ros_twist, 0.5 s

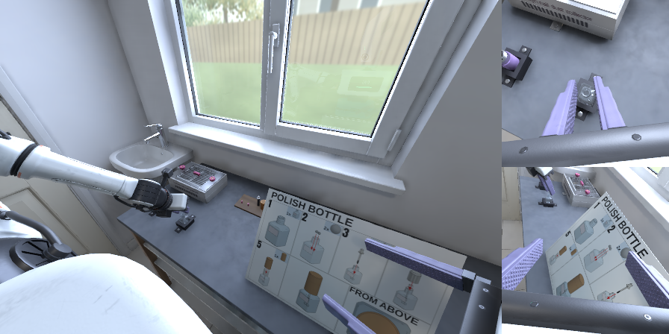R 364 -1 275, 29 85 -44, 96 -24 16, 128. L 337 557 80, 42 34 -84, 63 -78 0, 26. Base. Camera 140 55 590, 66 51 -55, 61 -79 0

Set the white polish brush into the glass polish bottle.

right_twist: {linear: {x: 0.000, y: 0.000, z: 0.000}, angular: {x: 0.00, y: 0.00, z: 0.00}}
right_gripper: {position: 0.128}
left_twist: {linear: {x: 0.130, y: -0.093, z: 0.077}, angular: {x: 0.03, y: -0.04, z: -0.29}}
left_gripper: {position: 0.026}
cmd_vel: {linear: {x: 0.000, y: 0.000}, angular: {z: 0.000}}
